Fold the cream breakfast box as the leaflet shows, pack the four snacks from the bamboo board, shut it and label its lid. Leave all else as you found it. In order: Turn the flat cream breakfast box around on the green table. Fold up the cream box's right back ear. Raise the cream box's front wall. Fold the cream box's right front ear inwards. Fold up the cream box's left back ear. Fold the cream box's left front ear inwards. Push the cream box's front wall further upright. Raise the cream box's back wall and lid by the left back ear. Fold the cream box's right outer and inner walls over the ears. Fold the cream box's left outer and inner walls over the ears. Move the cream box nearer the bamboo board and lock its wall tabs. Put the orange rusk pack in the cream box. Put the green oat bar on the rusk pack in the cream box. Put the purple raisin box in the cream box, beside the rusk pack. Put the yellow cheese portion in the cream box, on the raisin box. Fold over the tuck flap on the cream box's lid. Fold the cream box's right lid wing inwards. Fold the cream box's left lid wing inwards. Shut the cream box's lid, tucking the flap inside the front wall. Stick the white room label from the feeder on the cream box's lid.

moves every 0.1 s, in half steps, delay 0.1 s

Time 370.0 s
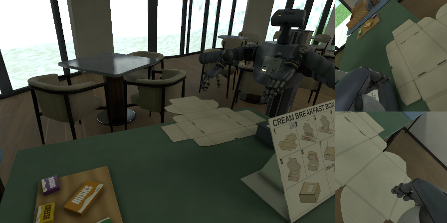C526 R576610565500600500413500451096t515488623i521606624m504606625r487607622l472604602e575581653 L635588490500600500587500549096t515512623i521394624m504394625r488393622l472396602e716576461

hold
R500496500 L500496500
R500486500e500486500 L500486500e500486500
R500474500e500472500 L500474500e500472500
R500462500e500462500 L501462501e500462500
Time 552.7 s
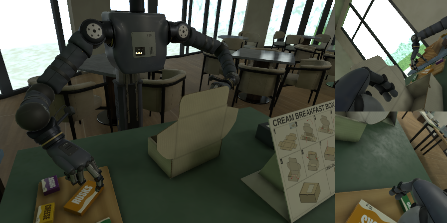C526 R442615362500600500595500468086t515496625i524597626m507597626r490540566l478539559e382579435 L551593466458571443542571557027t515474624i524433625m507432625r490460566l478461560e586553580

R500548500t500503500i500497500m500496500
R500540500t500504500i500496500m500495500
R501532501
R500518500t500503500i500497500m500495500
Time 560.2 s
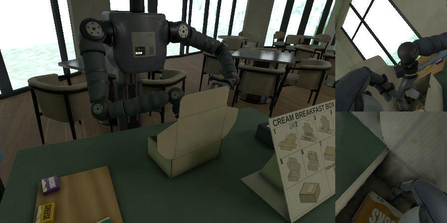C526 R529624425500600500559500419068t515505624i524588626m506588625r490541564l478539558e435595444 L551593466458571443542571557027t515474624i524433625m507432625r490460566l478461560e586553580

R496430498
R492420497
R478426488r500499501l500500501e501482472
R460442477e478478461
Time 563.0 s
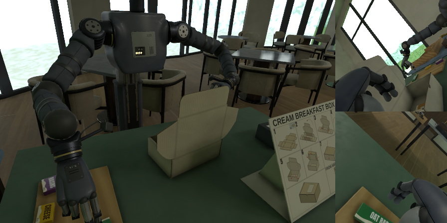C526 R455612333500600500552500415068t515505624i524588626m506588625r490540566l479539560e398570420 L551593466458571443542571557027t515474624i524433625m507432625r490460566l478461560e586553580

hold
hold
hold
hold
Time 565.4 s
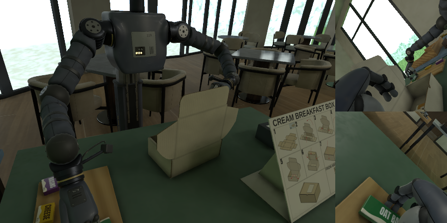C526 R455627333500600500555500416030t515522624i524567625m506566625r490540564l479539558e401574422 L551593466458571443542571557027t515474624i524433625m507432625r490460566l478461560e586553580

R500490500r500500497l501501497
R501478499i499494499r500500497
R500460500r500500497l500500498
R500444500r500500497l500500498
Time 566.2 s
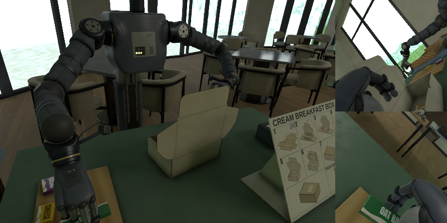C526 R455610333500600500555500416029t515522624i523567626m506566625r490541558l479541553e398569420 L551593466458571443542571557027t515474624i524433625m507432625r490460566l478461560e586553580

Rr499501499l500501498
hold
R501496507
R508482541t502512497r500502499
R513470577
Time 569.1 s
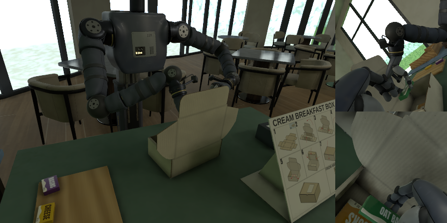C526 R527607424499600500559501419029t515522624i524566625m507566625r490543556l478542551e438588436 L551593466458571443542571557027t515474624i524433625m507432625r490460566l478461560e586553580

R511564506500498497500
R501560501
R497550500
R499538501
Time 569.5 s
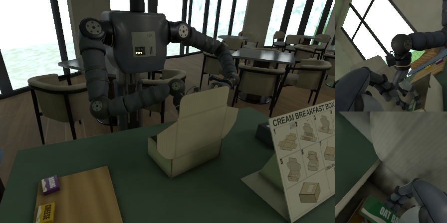C526 R529621425500600500559500420029t515522624i524566625m507566625r490543556l478542551e435592440 L551593466458571443542571557027t515474624i524433625m507432625r490460566l478461560e586553580

R500520500e497502500
R500506500t502513498e500498494
hold
hold
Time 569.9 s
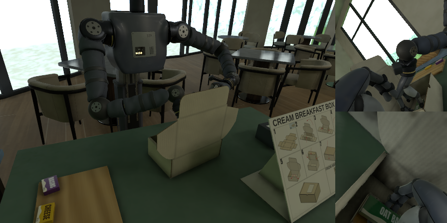C526 R529624425500600500559500419029t515522624i524566625m507566625r490543556l478542551e435592439 L551593466458571443542571557027t515474624i524433625m507432625r490460566l478461560e586553580

hold
hold
Rt501506499i499497499m500497499
R499496499t499500500i500499500m500499500
R499488499t500498500i500501500m500502500
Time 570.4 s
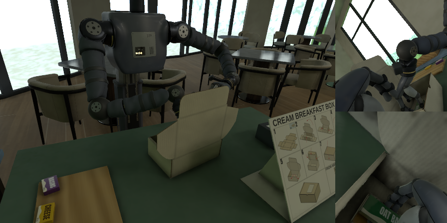C526 R529624425500600500559500419030t516522625i524567625m507566625r490543556l478542551e434592439 L551593466458571443542571557027t515474624i524433625m507432625r490460566l478461560e586553580

R500478500t500498500i500503500m500503500
R501460501t500497500i500504500m500504500
R499440501t500494500i500510500m500509500r500499502l500499501
R487430495t500486500i500517500m500517500r500500504l501498505
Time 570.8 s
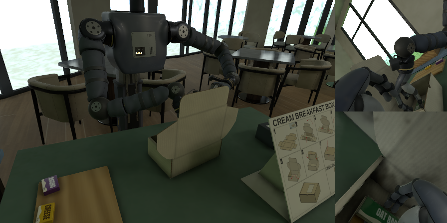C526 R529618425500600500559500419037t515518625i524570626m507570625r490543556l478542551e436591438 L551593466458571443542571557027t515474624i524433625m507432625r490460566l478461560e586553580

R474432489t500480500i500522500m500523500r500499504l500499504
R453444481500502500500t500479500i499522500m500523500r500497504l501498504
R433462471t500487500r500497504l500499504
R415482466t500495499r500499504l501499504e425492477
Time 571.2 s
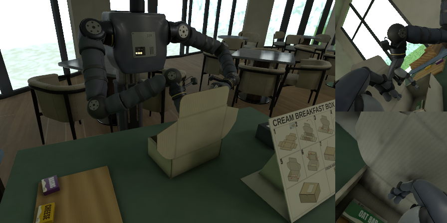C526 R522605423501600500559499419085t515496625i524596626m507596626r490541561l478539555e431588434 L551593466458571443542571557027t515474624i524433625m507432625r490460566l478461560e586553580

R404494460501502501500r500501503e406490480
R399500457r500500502e397488488
R397502459r500500502l500500501e393486495
R398500460e391480499
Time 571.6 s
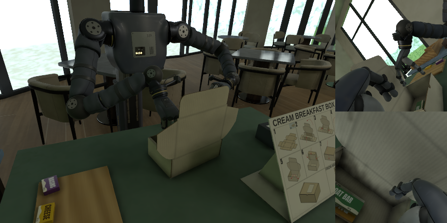C526 R501603414500600500558500418090t515494624i523600626m507600625r490540565l479539559e409586431 L551593466458571443542571557027t515474624i524433625m507432625r490460566l478461560e586553580

R398500460499502501500e389470503
R398500460
R398500460500502500500
R399500457
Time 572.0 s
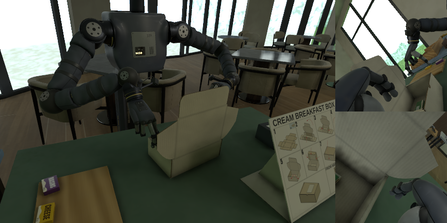C526 R479603405500600500557500418091t515494624i523600626m507600625r490540566l479539559e385578433 L551593466458571443542571557027t515474624i524433625m507432625r490460566l478461560e586553580

R399500457500502500500
R399502457
R400502459501502501500
R400506456
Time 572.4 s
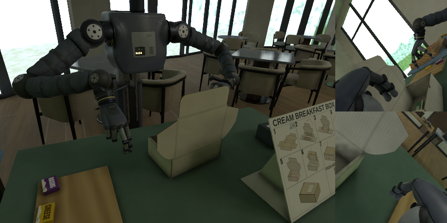C526 R457604396500600500556500417091t515494624i523600626m507600625r490540566l479539559e363561438 L551593466458571443542571557027t515474624i524433625m507432625r490460566l478461560e586553580

R402510454500502500500
R403516450
R406518448500502500500
R409520448
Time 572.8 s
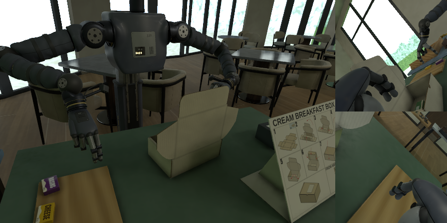C526 R436606386500600500555500417091t515494624i523600626m507600625r490540566l479539559e351534440 L551593466458571443542571557027t515474624i524433625m507432625r490460566l478461560e586553580

R409522448500502500500e506390489
R408522446e510426491
R413518449e513448491
R445512469
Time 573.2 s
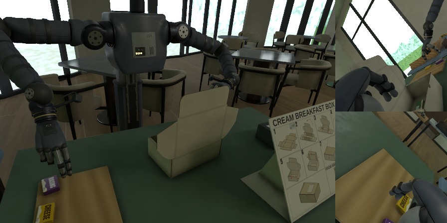C526 R416610375500600500554500416091t515494624i523600626m507600625r490540566l479539559e354515438 L551593466458571443542571557027t515474624i524433625m507432625r490460566l478461560e585552580

R479506489
hold
hold
hold
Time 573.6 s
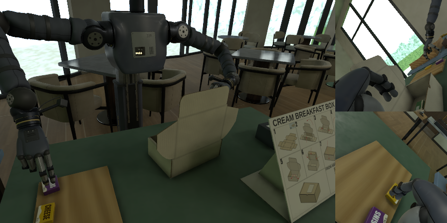C526 R411612372500600500554500416091t515494624i523600626m507600625r490540566l479539559e354514437 L551593466458571443542571557027t515474624i524433625m507432625r490460566l478461560e586553580

hold
R500528500t500506500i500496500m500495500
R500552500
R499558501500502500500m500495500
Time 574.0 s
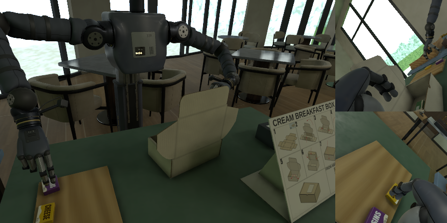C526 R412616372500600500554500416085t515497624i523597626m507597625r490540566l479539559e353522438 L551593466458571443542571557027t515474624i524433625m507432625r490460566l478461560e586553580

R499548499t500505500i500497500m500495500
R501540499t500506500i500497500m500495500
R503530500i500497500m500495500
R501516501t500505500i500497500m500495500
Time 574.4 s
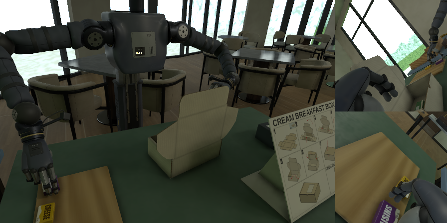C526 R412626372500600500554500416073t515504624i523593626m507591625r490540566l479539559e351537442 L551593466458571443542571557027t515474624i524433625m507432625r490460566l478461560e586553580

R500506500t500505500i500497500m500495500
Rt500505500i500497500m500495500
Rt500505500i500497500m500495500
Rt500504500i500497500m500495500
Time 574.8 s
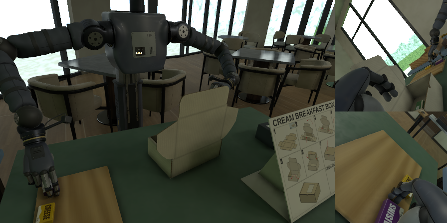C526 R412627372500600500554500416064t515509624i523590626m507586625r490540566l479539559e351538442 L551593466458571443542571557027t515474624i524433625m507432625r490460566l478461560e586553580

Rt500504500i500497500m500495500
Rt500504500i500496500m500495500
Rt500499500m499500500
Ri500496500
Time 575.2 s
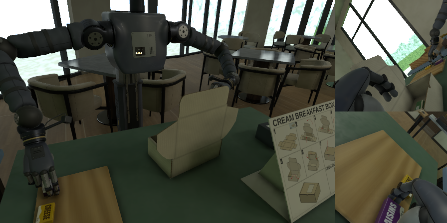C526 R412627372500600500554500416059t516511624i523585626m506584625r490540566l479539559e351538442 L551593466458571443542571557027t515474624i524433625m507432625r490460566l478461560e586553580

Ri500496500
hold
R499500499i500496500
R497492500t500503500i501500500m500499500
R497480500t500508500i500498500m500497500r500500499l500500499
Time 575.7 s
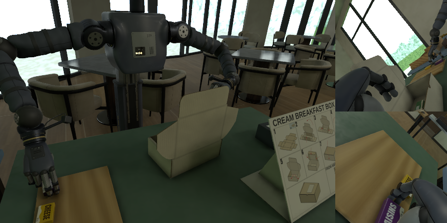C526 R412627372500600500554500416059t515510624i523583626m506584625r490540566l479539559e351537442 L551593466458571443542571557027t515474624i524433625m507432625r490460566l478461560e586553580

R501460499t500513499i500497499m500495499r500500497l501500497
R503444500i499495499m500494499
R503434500t501511499i499493499m500493499r500500497
R501436501t501511499r500500497l501501497
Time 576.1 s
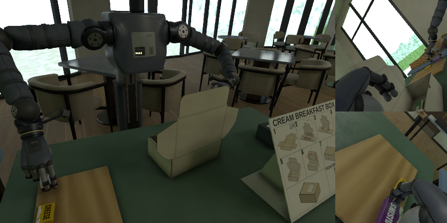C526 R412617372500600500554500416055t515513624i524583625m506583625r490540563l479539557e353520437 L551593466458571443542571557027t515474624i524433625m507432625r490460566l478461560e586553580

R499458501
Rr500500497
Rr500500497l500500498
hold
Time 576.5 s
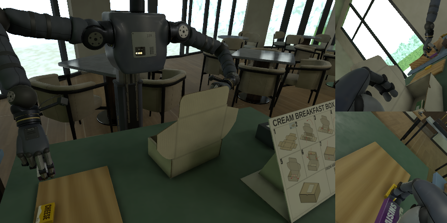C526 R412610372500600500554500416055t516513624i523583625m506583625r490540560l479540554e355512437 L551593466458571443542571557027t515474624i524433625m507432625r490460566l478461560e586553580

R507498502
R540484517500498500500r500501498l500501498
R576470533
R588466537500498500500
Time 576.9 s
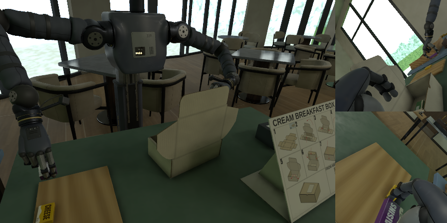C526 R417608374500600500554500416055t516513624i523583625m506583625r490541558l479540552e354515438 L551593466458571443542571557027t515474624i524433625m507432625r490460566l478461560e586553580

R583468535r499501499l500501499
R581470535500498500500e490656522
R586468538500498500500e516670512
R595464538r500502499
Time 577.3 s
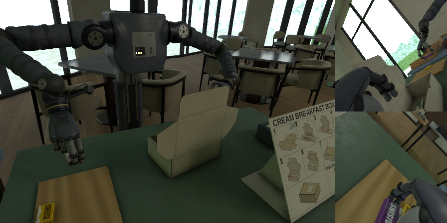C526 R435601382500600500555500417055t516513624i523583625m506583625r490542556l478542551e353544441 L551593466458571443542571557027t515474624i524433625m507432625r490460566l478461560e586553580

R599464540500496500500
R599472540
R596480540500498500500
R596492540500498500500
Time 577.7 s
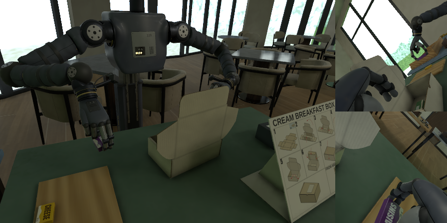C526 R456595391500600500557500418055t516513624i523583625m506583625r490543556l478542551e369565434 L551593466458571443542571557027t515474624i524433625m507432625r490460566l478461560e586553580

R596502540
R597512541500498500500
R597520541500498500500
R599524543500496500500
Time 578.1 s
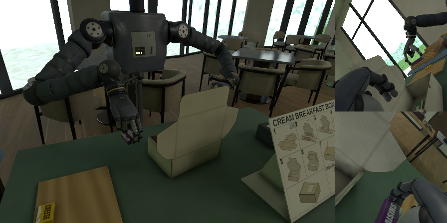C526 R477596399500600500558500419055t516513624i523583625m506583625r490543556l478542551e390577429 L551593466458571443542571557027t515474624i524433625m507432625r490460566l478461560e586553580

R597524541
R594524541500498500500
R589526538500498500500
R578536532
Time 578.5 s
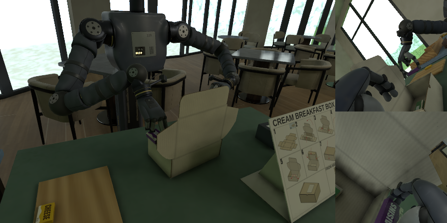C526 R498601408500600500560500420055t516513624i523583625m506583625r490543556l478542551e411585429 L551593466458571443542571557027t515474624i524433625m507432625r490460566l478461560e586553580

R558550525
R537562517
R518574508e498518518
R506574503
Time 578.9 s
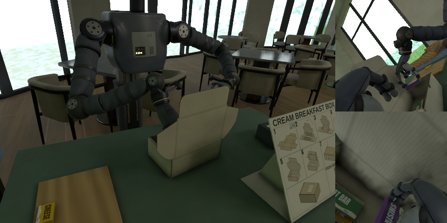C526 R510612413500600500560500420055t516513624i523583625m506583625r490543556l478542551e417589433 L551593466458571443542571557027t515474624i524433625m507432625r490460566l478461560e586553580

R500568500
R500556500
R500546500
R500528500
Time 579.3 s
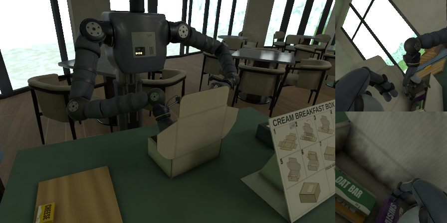C526 R510626413500600500560500420055t516513624i523583625m506583625r490543556l478542551e415592437 L551593466458571443542571557027t515474624i524433625m507432625r490460566l478461560e586553580

R500512500
Rt499512499i500494500
R499500501500498500500
hold
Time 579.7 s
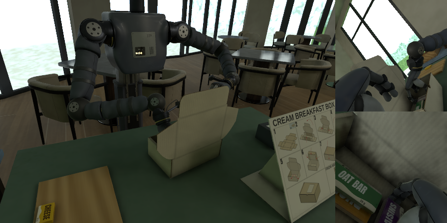C526 R510629413500600500560500420055t515512624i524583625m506582625r490543556l478542551e415592437 L551593466458571443542571557027t515474624i524433625m507432625r490460566l478461560e586553580

Rt500511499
Rt500505500i500497500m500497500
Rt501500500i500501500m500501500
Rt500498500i500502500m500502500
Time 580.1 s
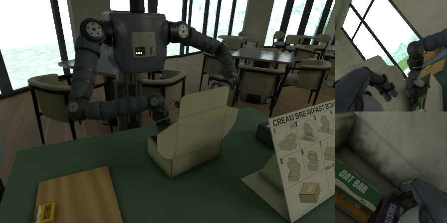C526 R510629413500600500561500421057t515511625i524583625m506583625r490543556l478542551e415592437 L551593466458571443542571557027t515474624i524433625m507432625r490460566l478461560e586553580

R499500499t500497500i500503500m500503500
Rt500496500i500504500m500504500
Rt500491500i500508500m500508500r500498502l500499502
Rt500485500i500514500m500514500r500499504l500499503
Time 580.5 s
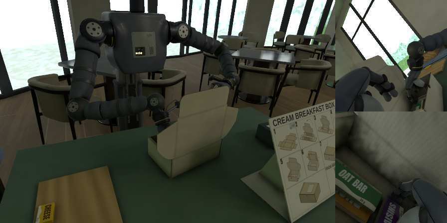C526 R510629413500600500561500421067t515507625i524588625m506588625r490543556l478541551e414592437 L551593466458571443542571557027t515474624i524433625m507432625r490460566l478461560e586553580

Ri500511500m500511500r500498507l501498506
Rl500500504
Rr500500504l500500502
R500494500r500500502l500500502
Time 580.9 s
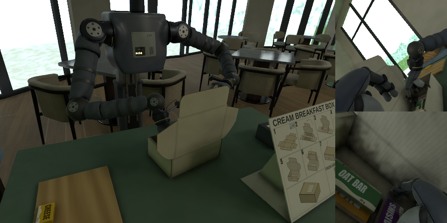C526 R510629413500600500561500421090t515494625i524599625m506599625r490541563l478540556e414592437 L551593466458571443542571557027t515474624i524433625m507432625r490460566l478461560e586553580

R500486500r500500502
R500470500
R500454500r500500502l500500502
R499436499r500499501
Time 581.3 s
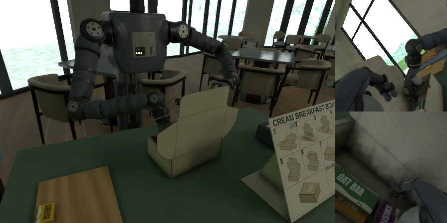C526 R510623413500600500561500421090t515494625i524599625m506599625r490541565l478540558e415591436 L551593466458571443542571557027t515474624i524433625m507432625r490460566l478461560e586553580

R496422498500502500500r500499501
R482422495l501499501e501476475
R466434493500502500500e483476475
R444454486500504500500
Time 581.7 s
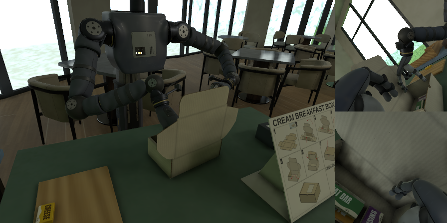C526 R506607412500600499560499420090t515494625i524599625m506599625r490540566l479539560e415587431 L552593466458571443542571557027t515474624i524433625m507432625r490460566l478461560e586553580

R423472481501506501500
R409488477501508501500
R402496476500508500500
R399500476500508500500
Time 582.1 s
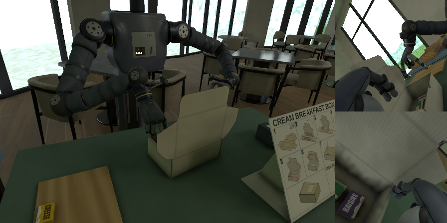C526 R485603407500600500555500416090t515494625i524599625m506599625r490540566l479539560e398584431 L551593466458571443542571557027t515474624i524433625m507432625r490460566l478461560e586553580

R398500474500508500500
R401500471500508500500
R404502466500508500500e402440517
R411506456501510501500
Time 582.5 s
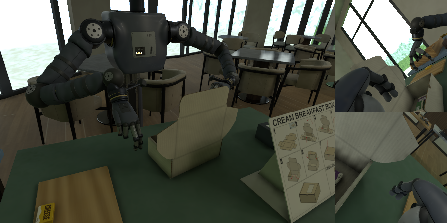C526 R466604401500600500550499414090t515494625i524599625m506599625r490540566l479539560e376574435 L551593466458571443542571557027t515474624i524433625m507432625r490460566l478461560e586553580

R418506445501510501500
R427510434500508500500
R433512423500508500500
R436514418500508500500
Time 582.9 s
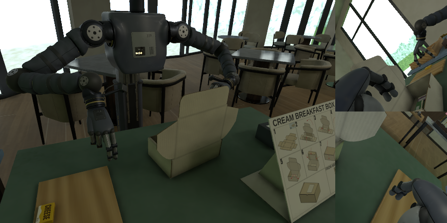C526 R450606387500600500544500410090t515494625i524599625m506599625r490540566l479539560e363562438 L551593466458571443542571557027t515474624i524433625m507432625r490460566l478461560e586553580

R437512416500508500500
R439514418499508501500
R439514418499510501500
R437512416500510500500
